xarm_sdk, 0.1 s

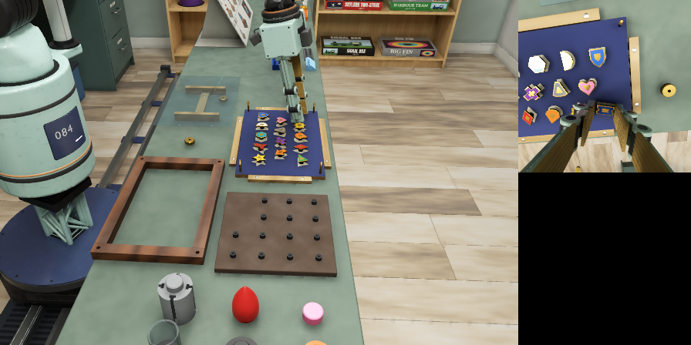R 752 224 40, 22 3 -98, -12 99 0, 37. Base. Camera 1082 -745 589, -33 73 -60, 91 42 0
arm.set_servo_cartesian([751.8, 223.8, 39.5, 180.0, 12.7, -173.2])
arm.set_gripper_position(179)
base.move(0.0, 0.0, 0.0)

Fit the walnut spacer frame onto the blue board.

arm.set_servo_cartesian([751.1, 221.7, 57.5, 180.0, 12.7, -173.2])
